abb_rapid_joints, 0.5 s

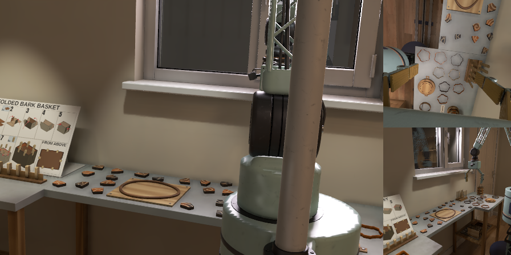R joints 80 18 137 0 25 -80, 114 -473 261, 0 0 -100, 0 -100 0, 176. Torso joints 175. Base. Camera -63 946 586, 29 -93 -21, -95 -31 5
MoveAbsJ [79.9,18.0,137.4,0.0,24.7,-79.9], vmax, fine, tool0;
g_MoveTo 175.9;
Set_torso [175.4];
Set_base [0.0,0.0,0.0];

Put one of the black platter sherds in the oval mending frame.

MoveAbsJ [79.9,18.3,137.5,0.0,24.1,-79.9], vmax, fine, tool0;
g_MoveTo 176.0;
Set_torso [123.9];
Set_base [-0.1,0.0,0.0];
